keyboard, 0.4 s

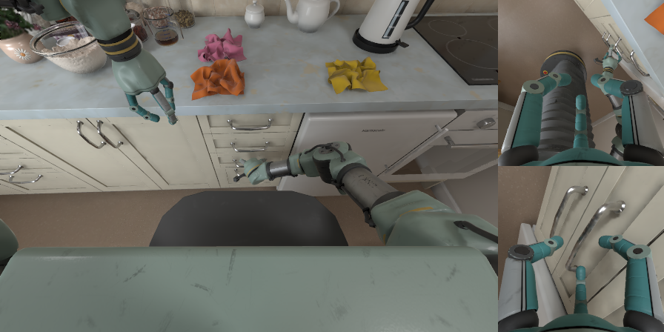R 14 792 454, -7 81 58, 0 -58 81, 62, tips 0 -39 147, 34 19 146, -34 19 146. L -209 334 341, 9 100 0, 26 -2 96, 36, tips 0 26 146, 23 -13 147, -22 -13 146. Base. Head 0 60. Camera 1324, 0 87 50, 100 0 0

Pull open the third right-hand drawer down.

R> a2 f16 w11 l1 x1
